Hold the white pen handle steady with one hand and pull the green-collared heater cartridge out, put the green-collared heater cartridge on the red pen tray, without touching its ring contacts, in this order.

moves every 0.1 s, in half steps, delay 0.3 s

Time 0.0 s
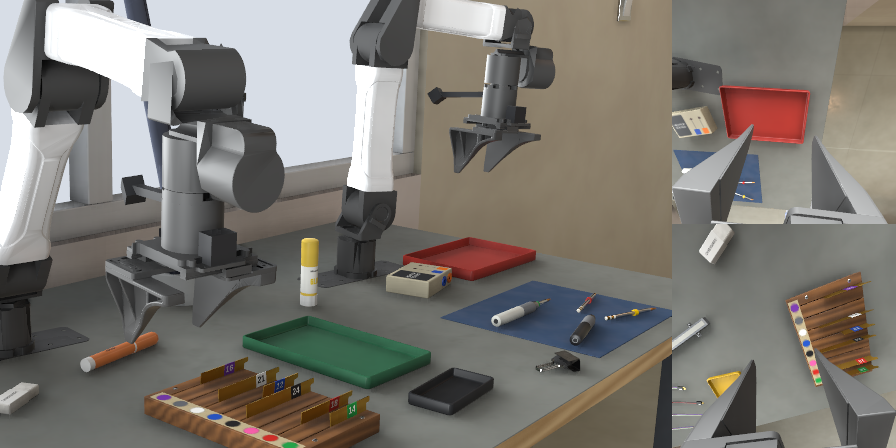C512 R461582491500600502574499568075 L566571698499600501573500568075

hold
R508498510499494498500 L504502491498506501500
R523494524498486491500 L512508476493514502500
R537492542497474487500 L525512461489522501500
R553490559497466481500 L535518445485530502500
R563490570495462478500 L539522438483534504500
R565490570495460478500 L538524433483536504500
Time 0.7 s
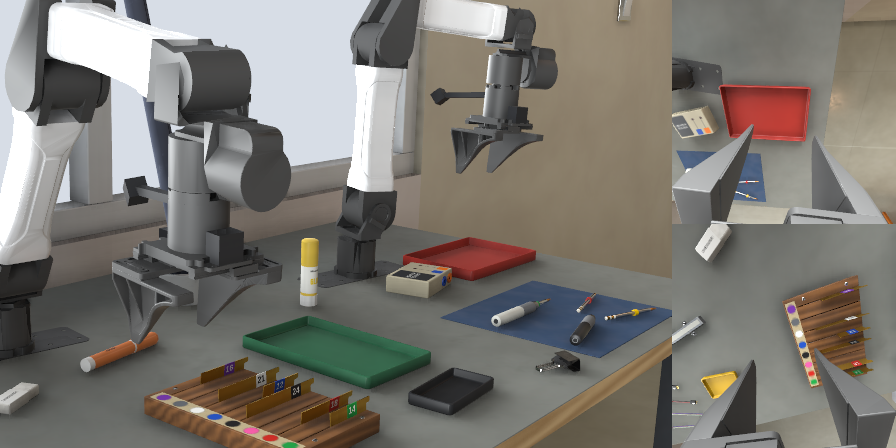C512 R464582494502600501570497571075 L567571696499600499577501564075

R563490570497460479500 L535522435485536500500
R561492567497460479497 L535520437485536500497
R563492570497458479500 L533524436485536500500
R562490572497458479496 L533528434485536502492
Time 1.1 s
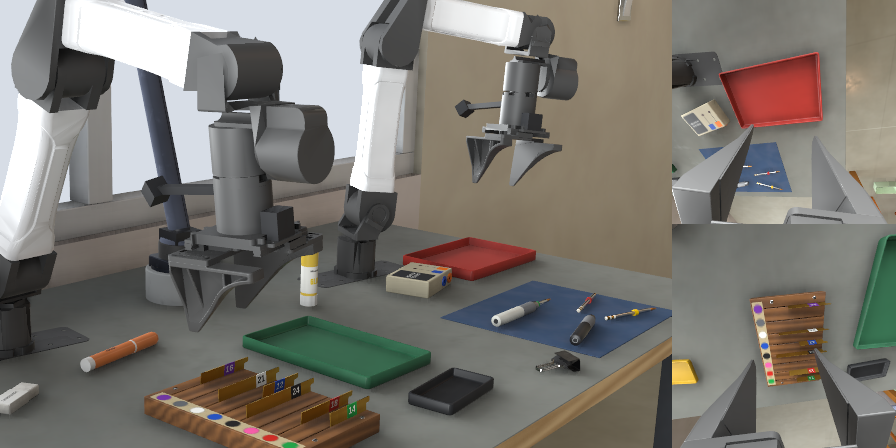C512 R476581506514599501549492587075 L574575684498599490589507546075

R564492572499460479500 L532528432485536500500
R567498569499460481496 L530530433485536500495
R567500567499460481500 L526528432485534500500
R569500569499458481496 L524530430485534502496
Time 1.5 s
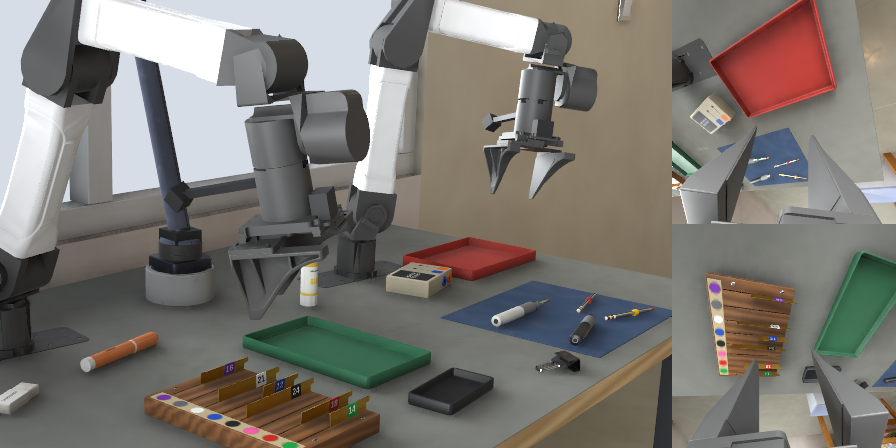C512 R488581519525597505524489597068 L580578672494598482597510523067

R571502570499458481500 L521530427483536502500
R573506570499458481496 L520530429484536500495
R570508572499460481500 L518528428486536498500
R572506574499460481496 L513528427485536500496
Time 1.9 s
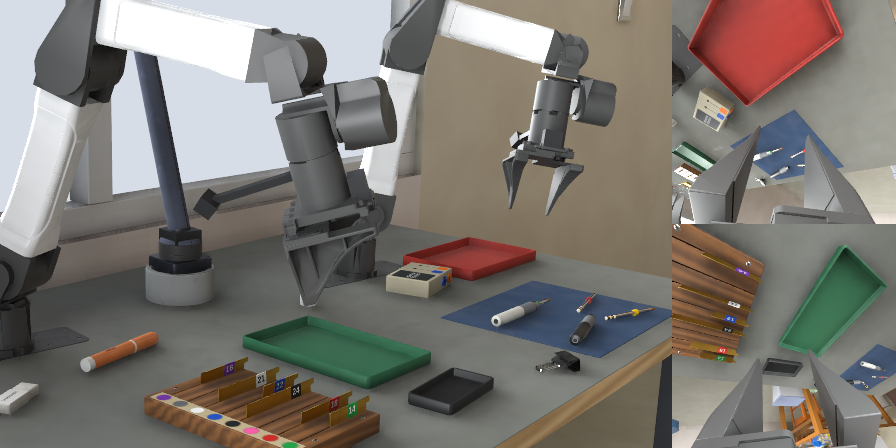C512 R502580534535593512493490599060 L585583658488596474599511496058

R574504575499458481500 L509532426485536500500
R574504573499458481497 L506532427485534500495
R572506572499460481500 L502534428485536500500
R570508572501460482496 L498536429485536502496
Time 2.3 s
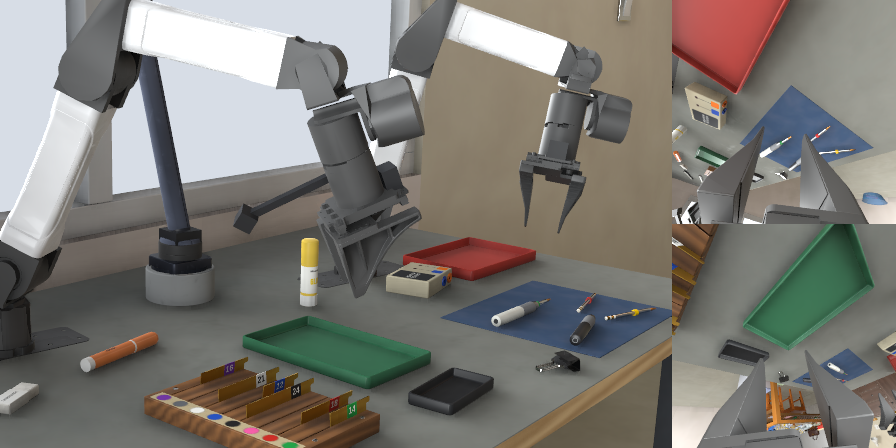C512 R512581545541589519470494595052 L587587646483594469596509475049

R568510573501460482500 L495536431485534502500
R565510575499458481500 L494534428485534502500
R560510571498460483500 L491532432487534503500
R555508568500464485500 L490530435489530501500
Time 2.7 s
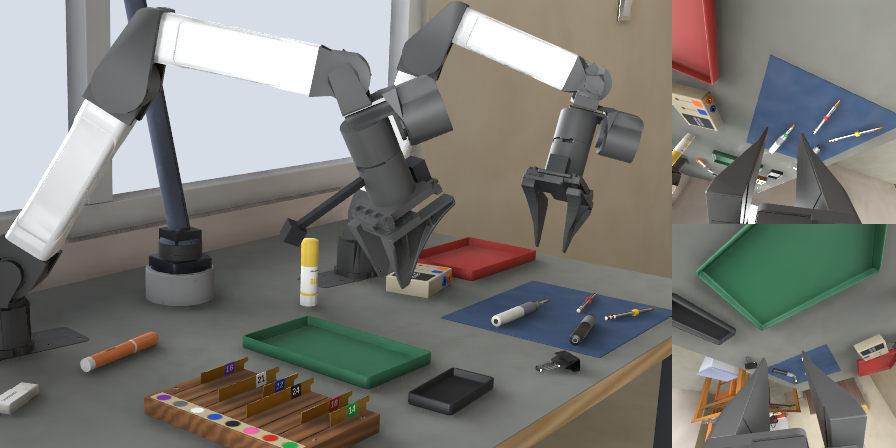C512 R525582558545585529446500584045 L588592633476591466588505453040

R545510557501474490500 L491526446492520500500
R530512543500488498500 L492520459494510500500
R516514527 L490518475
L491514485499502504500
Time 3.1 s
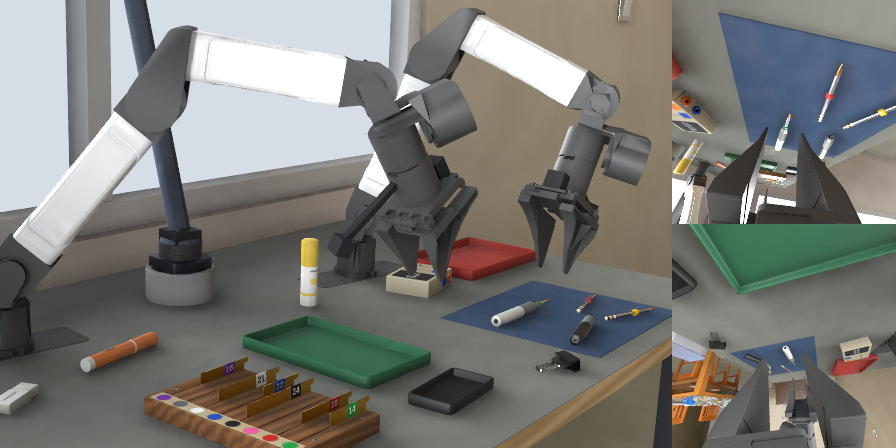C512 R536583570546580538428508569045 L586596620469588464577501436040

R500512508
hold
L497510497499500504494
L493514494500498502500
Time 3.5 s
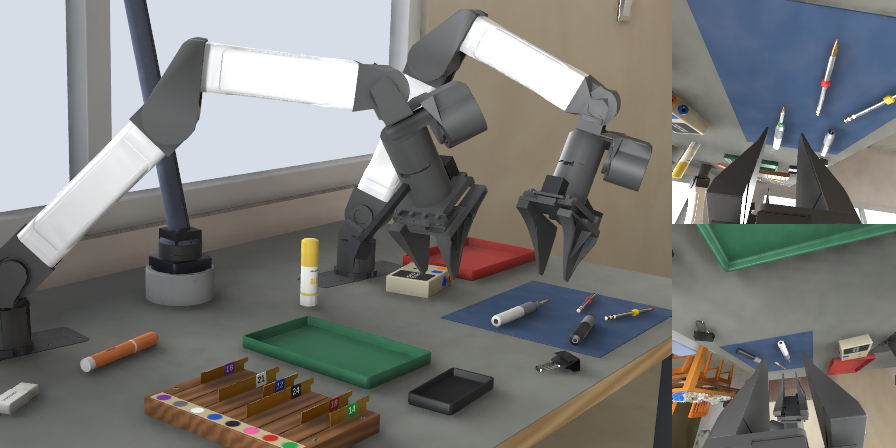C512 R539583574546579540426509567045 L585597616468588464575500434040

L488518491500498500495
L483528487500496498500
L481534485499494496500
L484532483500494494500
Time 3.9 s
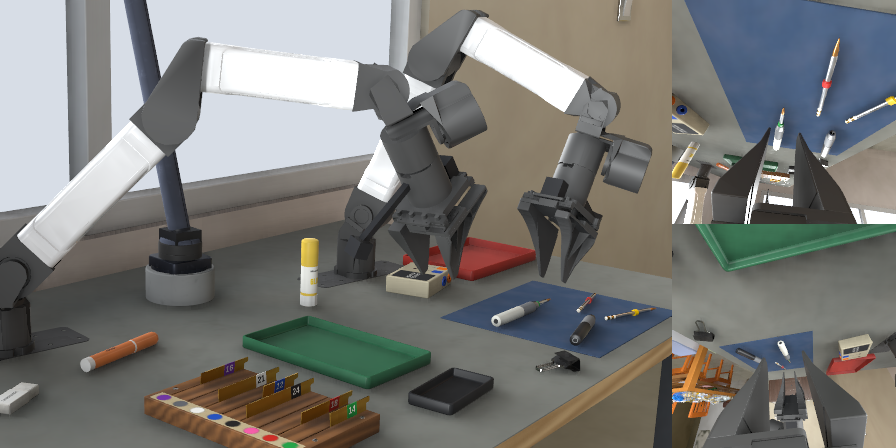C512 R539583574546579540426509567045 L585599616468588464575500434029

L489522487
L494510490499498496500
L497502495
hold
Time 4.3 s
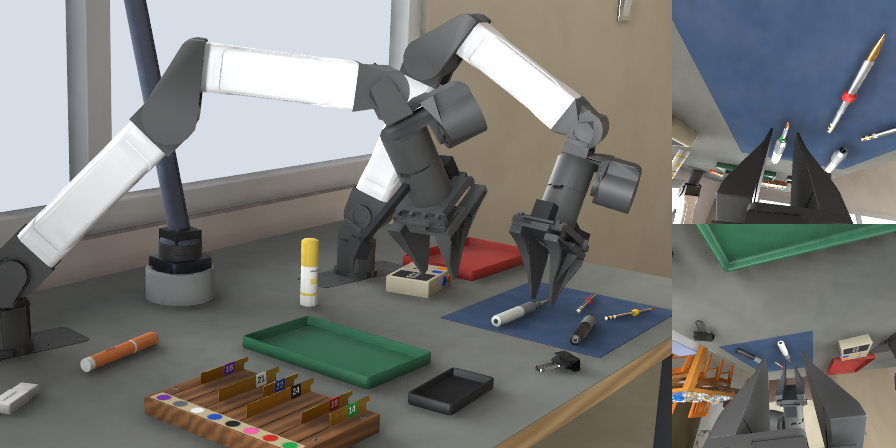C512 R539583574546579540426509567045 L581607614470588464577500437029

hold
L497498497500498498471
hold
L497498497499500498500
hold
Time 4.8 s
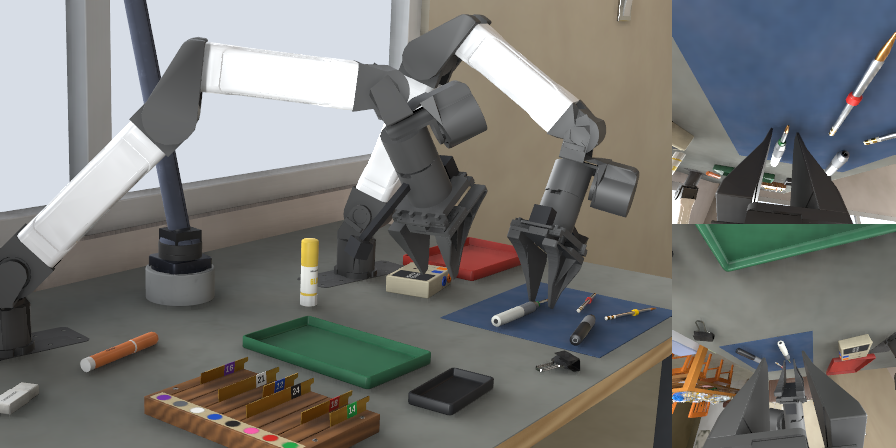C512 R539583574546579540426509567045 L581607613471588463578500437025

L497492497
R502512509501498504500 L497472497
R505514514501496502500 L491448494
R510512517502496499500 L479428484
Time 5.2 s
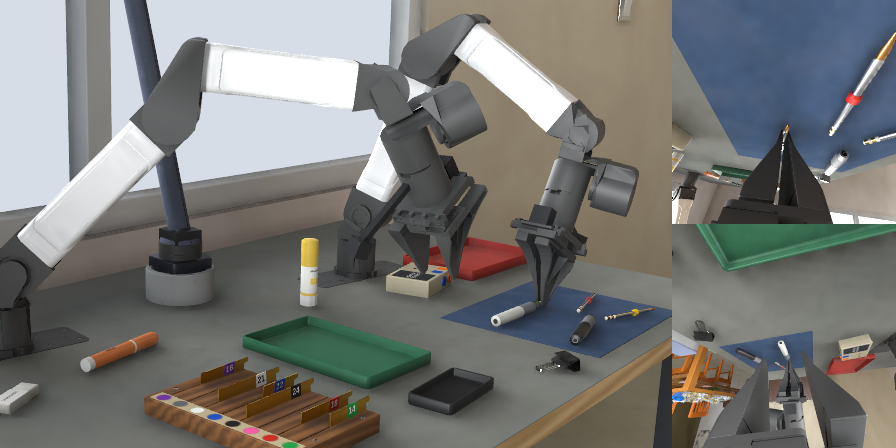C512 R539583574546579540426509567045 L581607613471588463578500438004

R516512519503494495497 L464422472
R520516520505494495500 L446440461497500497500
R516520519504494499500 L435462456
R513520520504494501500 L429478457
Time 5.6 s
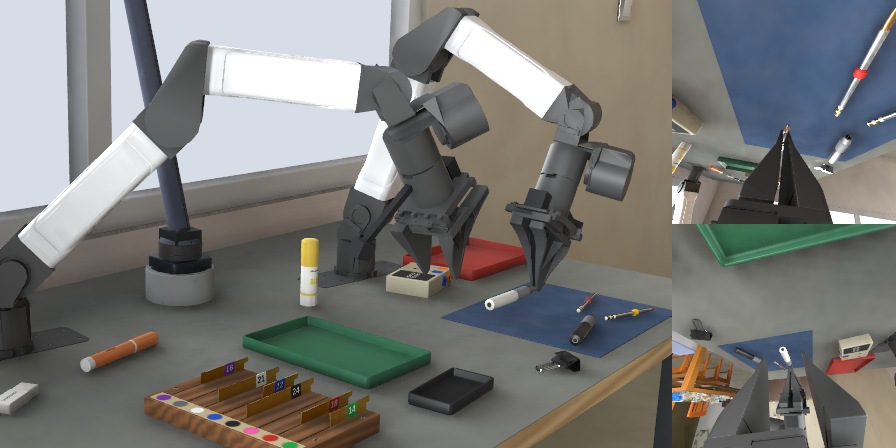C512 R541584576546579541425510566044 L578599612470588464578500437004

R512514519502494499500 L434484460
R508510517502494499500 L452486463
R509508515 L467486469
L480490480
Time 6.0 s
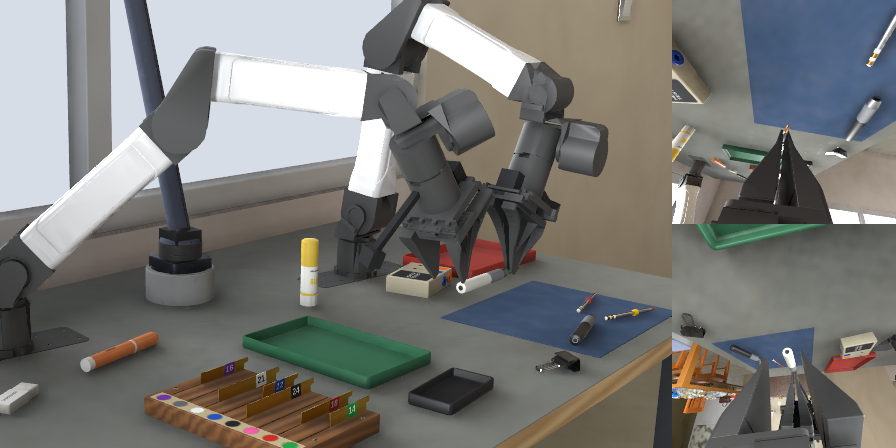C512 R543586578547577543424510564042 L566593604471589464578499437004

hold
hold
R502512509
R501520513503498503500
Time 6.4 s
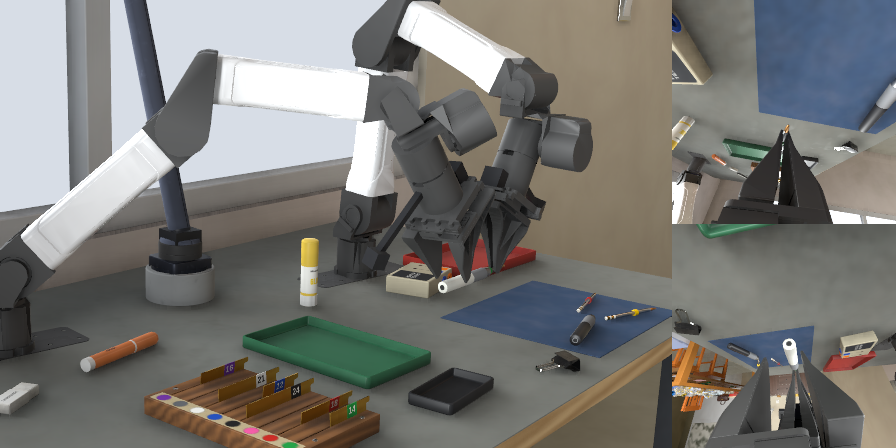C512 R544585579547576544424510564042 L560591600471589464578500437004

R500530516503500505492
R499538520503502505500
R499542520501502504496
R502540517501502504500
R505528512
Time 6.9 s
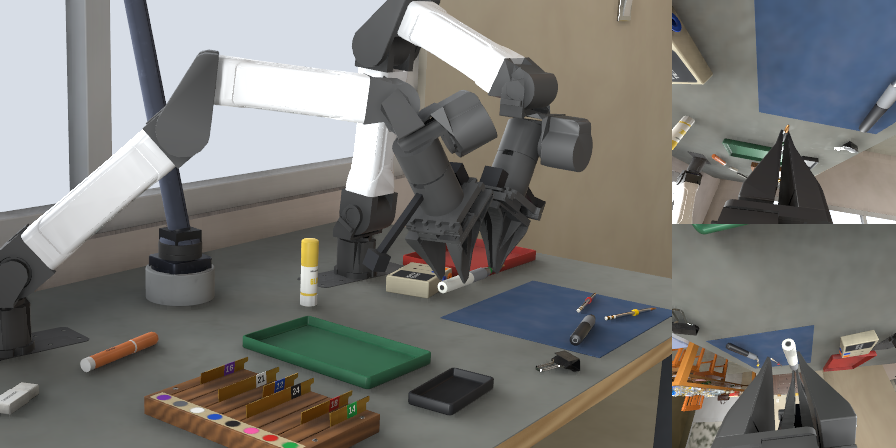C512 R545586580547576545424510564034 L560591600471589464578500437004

R504522507
hold
hold
R503516503500502502470
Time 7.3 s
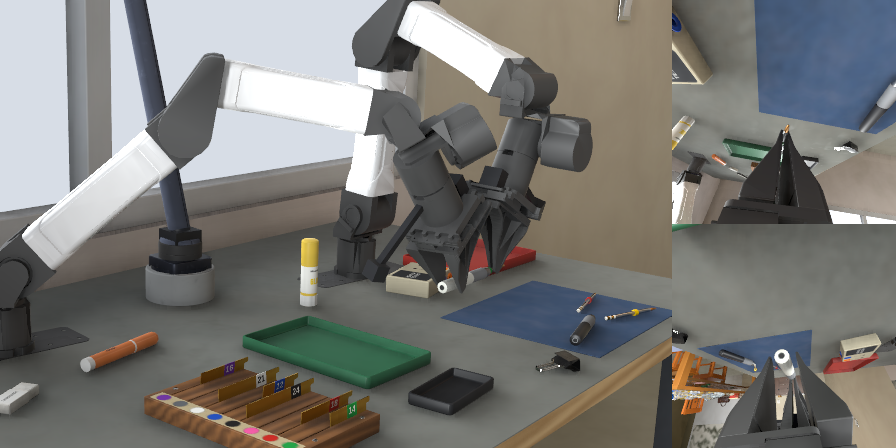C512 R545590583547576545424508565030 L560591600471589464578500437004

hold
hold
hold
hold
hold
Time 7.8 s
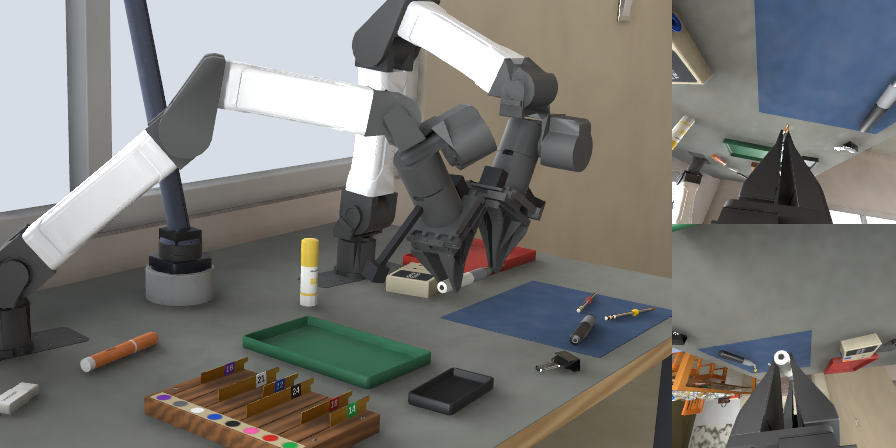C512 R545590583547576545424508565015 L560591600471589464578500437004

R491526479494506509500 L513498516504498493500
R478536455487512517500 L528502534514496487500
R464546441483514525500 L539504549521494481500
R453554424479518532500 L553504567527492476500
R448558414476520535500 L569504586530492473500
R441560406474522537500 L585502604534492472500
L594502617534492472500
L601500621
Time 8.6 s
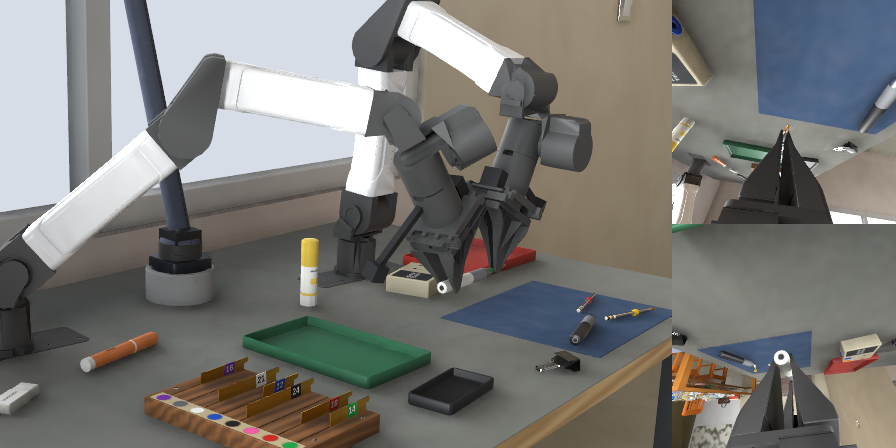C512 R545591581546577544425507566015 L562592601472590465578500438004

L598500618533494475500
R451550434482516528500 L571500584520500487500
R467536467 L536500544
hold
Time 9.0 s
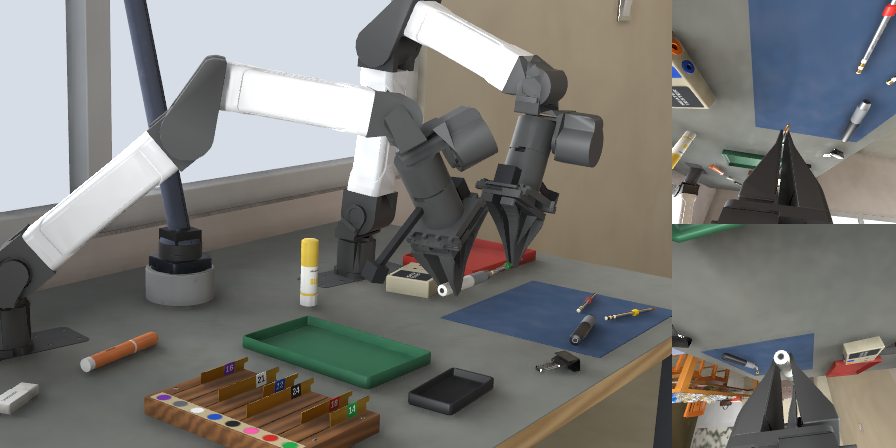C512 R543592578545580540427507568015 L572591612480593469580497439004

hold
hold
R501514504500504502500 L497498520500492500500
R514514516500504498500 L489498536496482499500
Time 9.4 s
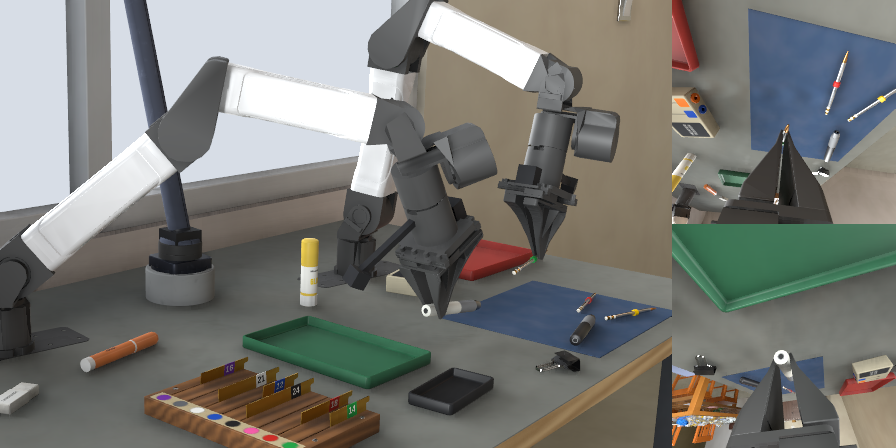C512 R539597571539586533430505571015 L581591622485596475580496439004

R524512521501506494500 L477500558494470500500
R524512527501508494500 L469498571492464500500
R527508532502508492500 L468500574491462502500
R528508534502508492500 L468502576491462502500
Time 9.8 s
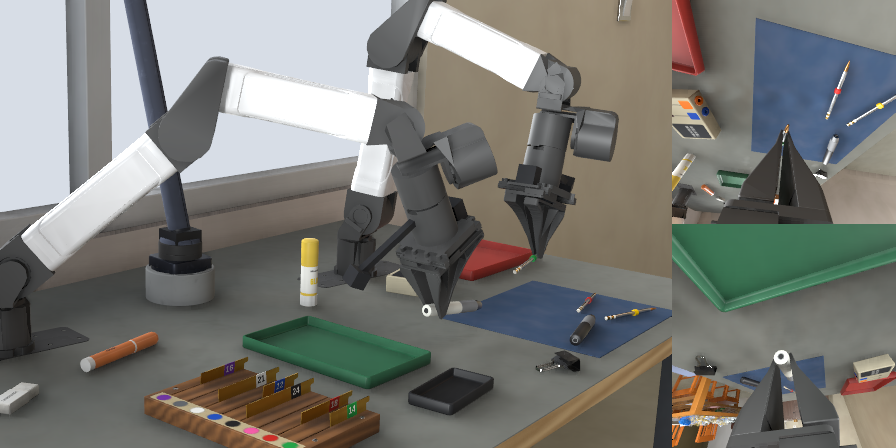C512 R540597573541585533431505572015 L580592627488596473584496446004

R528508534502508492500 L468502574493464502500
R528506534502510492500 L470500577493464502500
R529506532502510492500 L472500577491462502500
R531508531502510490500 L472500577491462502500
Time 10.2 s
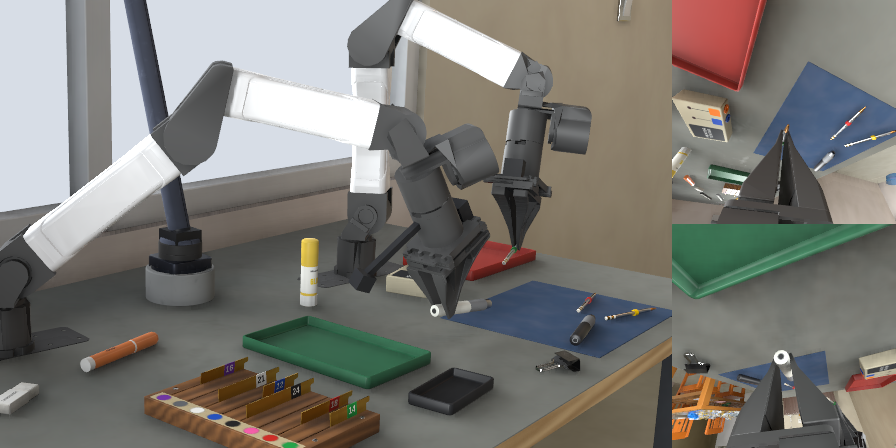C512 R543598578545583533434506575015 L575592640492594467594496465004

R531510531502508490500 L470502575491462504500
R529512532502508492500 L472504575490462506500
R527514532502508492500 L474502576491462504500
R525516531502510492500 L476502576493464504500
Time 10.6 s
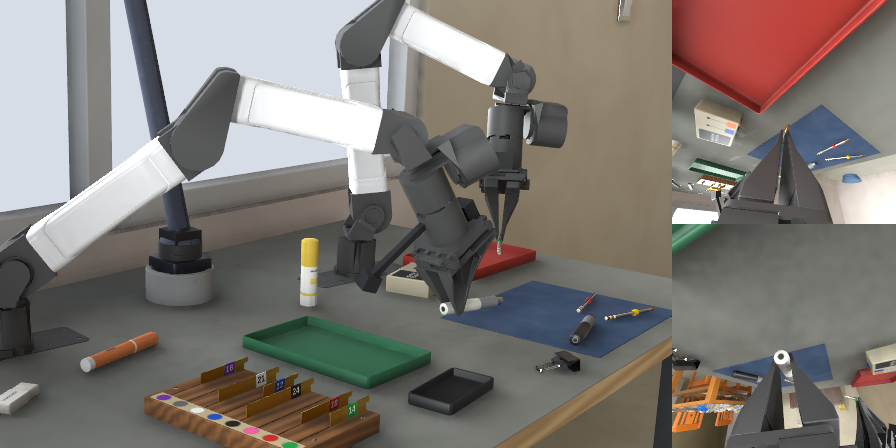C512 R548599584551580531440507579015 L571592658501593462600496493004

R527516532502508492500 L480510579493464502500
R527520532501506494500 L486518577494464500500
R524522529500504498500 L485536558494466500500
R515524522 L485552533494474500500
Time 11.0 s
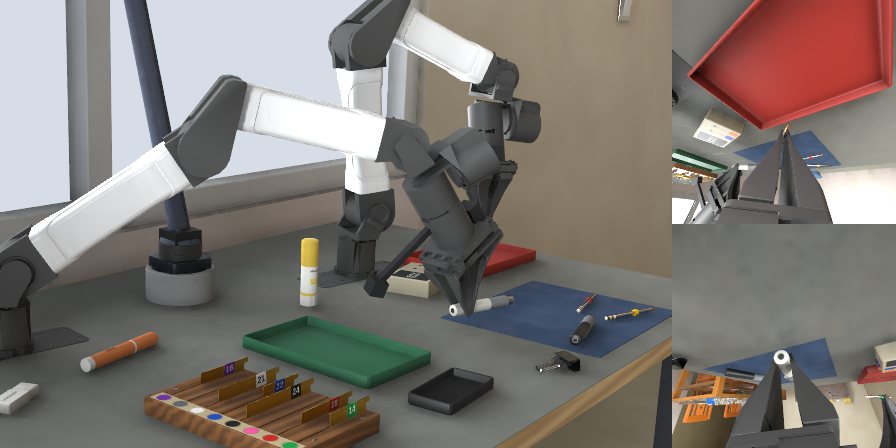C512 R551600589555578530444508582015 L567593672509592461599497516004

R510520517500502502500 L487556511493484502500
R509518515 L491550502
R513518514498500500500 L498538500
R510524511499500498500 L499530498
